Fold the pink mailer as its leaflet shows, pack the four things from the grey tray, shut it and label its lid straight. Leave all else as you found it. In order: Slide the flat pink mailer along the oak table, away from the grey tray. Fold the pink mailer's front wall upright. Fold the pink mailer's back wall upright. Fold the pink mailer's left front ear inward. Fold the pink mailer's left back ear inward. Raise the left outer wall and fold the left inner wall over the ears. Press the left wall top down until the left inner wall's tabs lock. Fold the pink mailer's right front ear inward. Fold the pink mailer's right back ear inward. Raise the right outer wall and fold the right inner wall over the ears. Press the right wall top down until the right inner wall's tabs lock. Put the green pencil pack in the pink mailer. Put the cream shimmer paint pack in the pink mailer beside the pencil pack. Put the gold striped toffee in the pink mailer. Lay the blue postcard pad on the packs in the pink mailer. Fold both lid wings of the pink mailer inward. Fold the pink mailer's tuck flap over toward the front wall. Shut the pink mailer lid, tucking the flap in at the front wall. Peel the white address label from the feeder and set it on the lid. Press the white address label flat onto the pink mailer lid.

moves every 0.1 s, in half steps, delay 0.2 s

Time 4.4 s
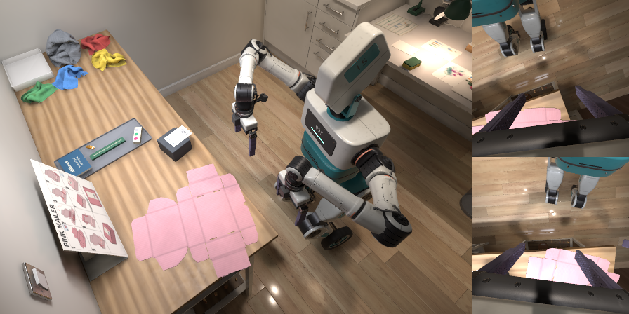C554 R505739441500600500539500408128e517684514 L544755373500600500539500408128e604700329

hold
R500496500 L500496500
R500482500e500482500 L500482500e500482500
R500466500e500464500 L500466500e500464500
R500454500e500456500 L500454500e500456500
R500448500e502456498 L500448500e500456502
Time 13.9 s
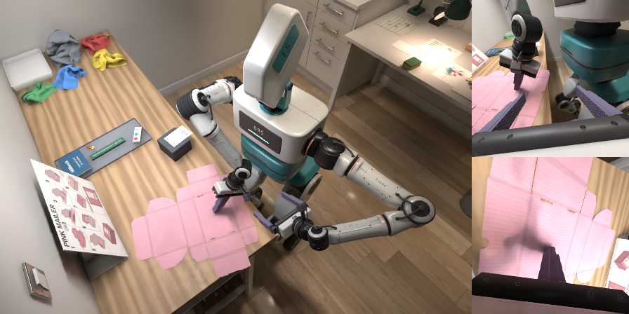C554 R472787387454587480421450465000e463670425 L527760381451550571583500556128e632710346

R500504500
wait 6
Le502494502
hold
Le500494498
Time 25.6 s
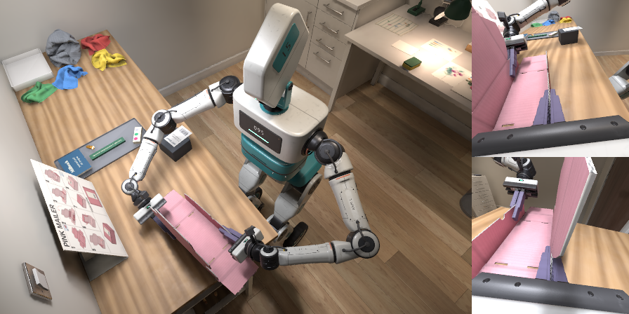C554 R435783357565548441431504428003e422729462 L480780364438551559569500572003e597736331

L500498498502498502540
L500498500502498502540
L500498500502498502540
L500500500502498502540
L500500500502500500529
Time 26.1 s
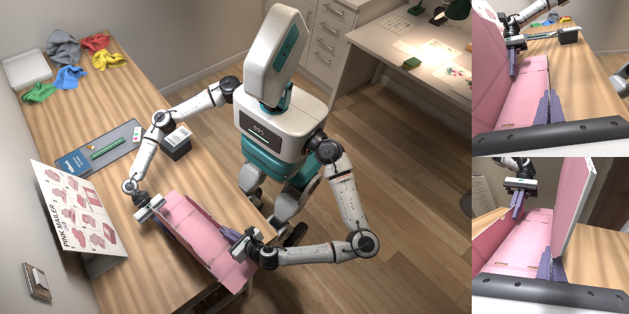C554 R435783357565548441431504428003e421729462 L480780364438551559569500572010e597736331

hold
hold
hold
hold
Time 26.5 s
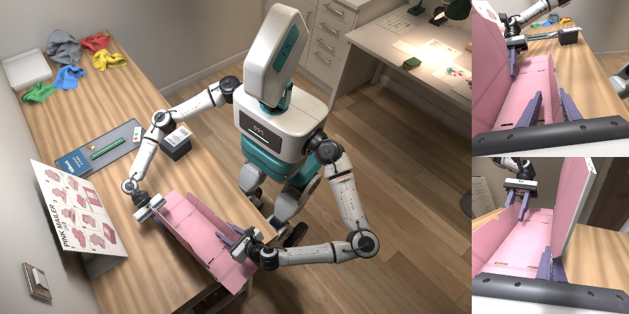C554 R435783357565547440431504428003e421729463 L480780364438550560569500572043e597736331

L496496496
L476476473
L455458453
L455472453
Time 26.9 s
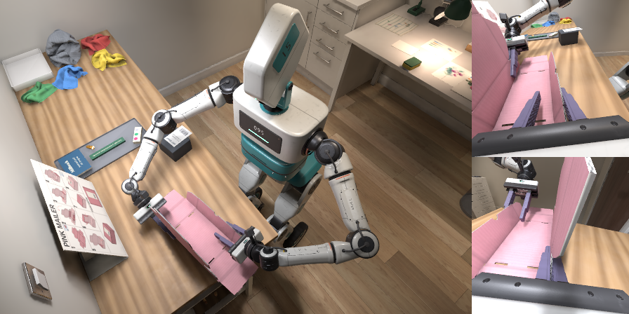C554 R435783357565547440431504428003e421729463 L479780363438550560569500572051e596736331

L462500460
L468516466
L472520474
L481516481
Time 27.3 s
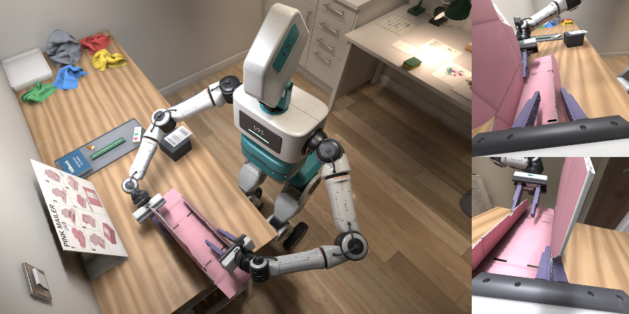C554 R433783357562548438428503430003e421729464 L471776355439550561570498571052e587736329

L491510490
L518500501
L545494507
L581498507e582476503
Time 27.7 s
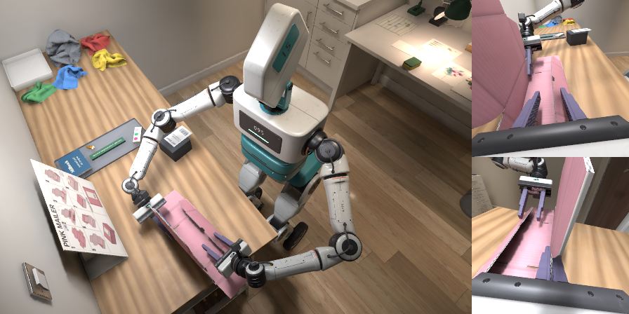C554 R434783357563548439429503430003e421729464 L469778352438550561570499572051e583738330

L607508506e603470510
L613518481e595472516
L608524458500502500500e577474519
L603524448
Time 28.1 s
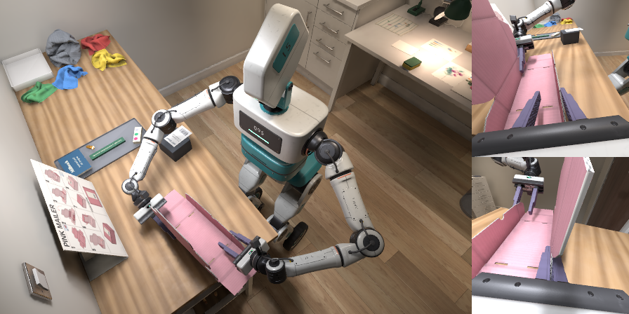C554 R435783357565547441431504428003e421729463 L487778353437550560569500573050e599734331

L598522458
L590516505
L575510550
L518506563
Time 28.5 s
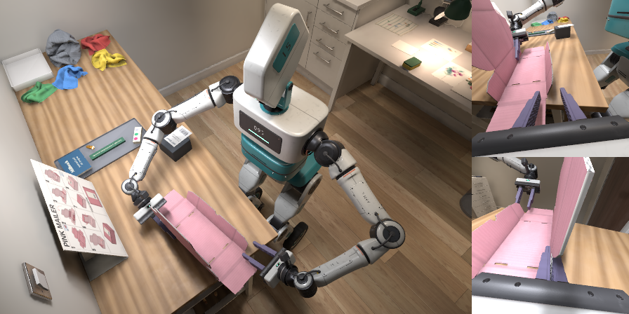C554 R435783358565547441431504427003e422729462 L509783344437550560569500573050e614728335

L459502551
L429502512
L426500474
L428500470
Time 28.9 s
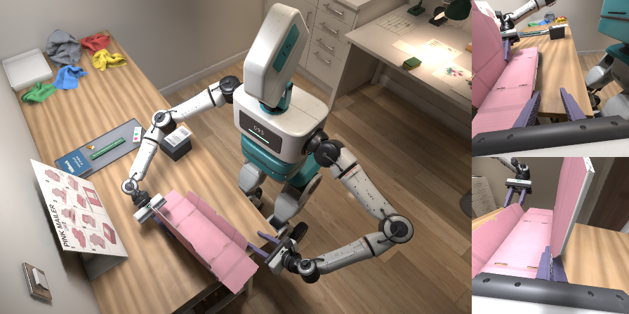C554 R435783358565547441431504427003e422729462 L511784355437550560569500572050e620724338

L429500488
L433500516
L440500536500498500490e459512488
L448500543
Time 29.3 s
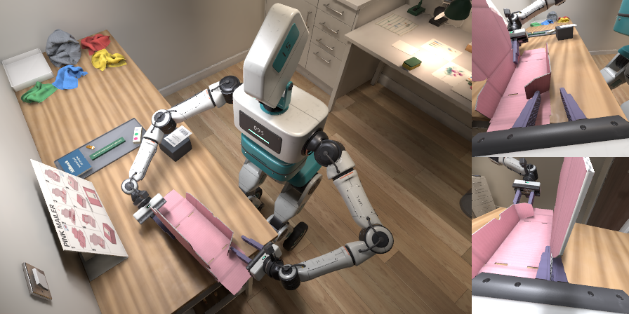C554 R435783357565547440431504428003e421729463 L496784351438550561570500572050e607733334

L456500541498500500463
L473498526
hold
hold
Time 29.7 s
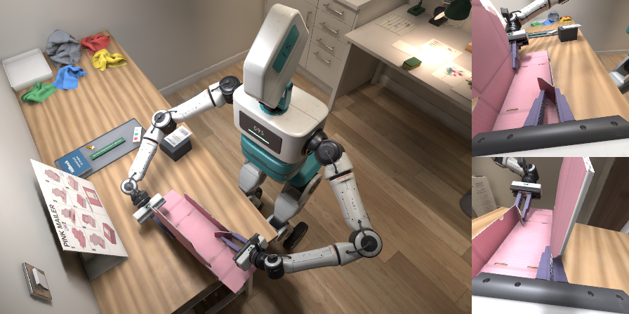C554 R435783358565547441431504427003e422729462 L483784360438550560570500572015e599736332

L500500498500500502536
L508500492
L519502479
L542502459
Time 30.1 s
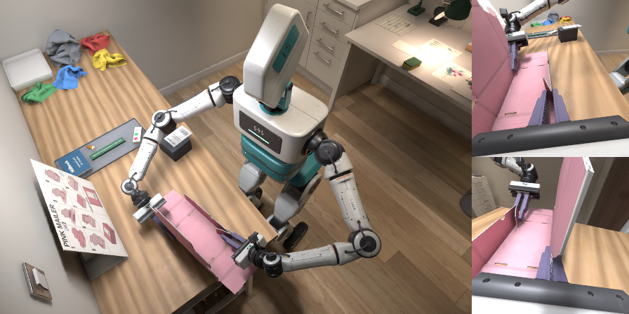C554 R435783358565547441431504428003e421729463 L483783360438550560569500572014e598736332

L553500449
L536498464
L513500489
hold
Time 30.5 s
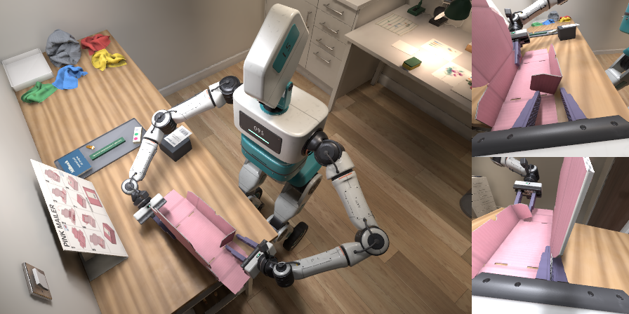C554 R435783358565547441431504427003e421729462 L492784351437550560569500572050e604734333

hold
L530500470
L554500437
L537498414
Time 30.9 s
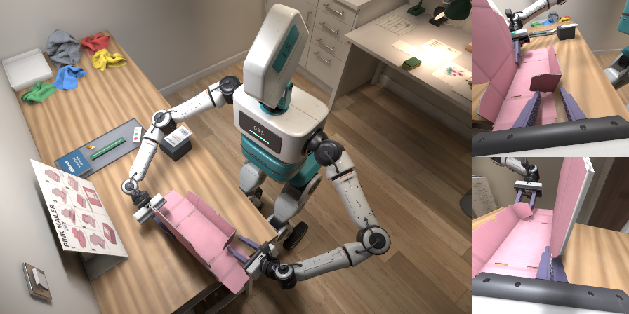C554 R435783358565547441431504427003e421729463 L493784351438550560570500572050e605734333

L496498404502498500500
L448498393500484498500
L409498383500472498500
L387502380500468500500e393510484
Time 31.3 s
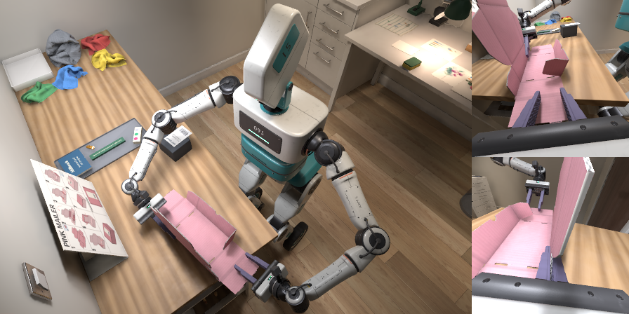C554 R435783358565547441431504427003e421729463 L498783331436550559568500574050e604734332

L379504387498468500500
L397502446498478500500
L427502522
L467502554498506500500
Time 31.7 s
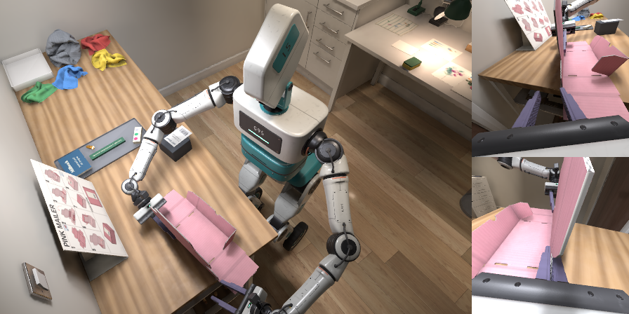C554 R435783358565547441431504428003e421729463 L474783307425549544551499586050e581736329

L501500554498518500500
L511500557500524500500
L508500566500526500500
L486500569500524500500
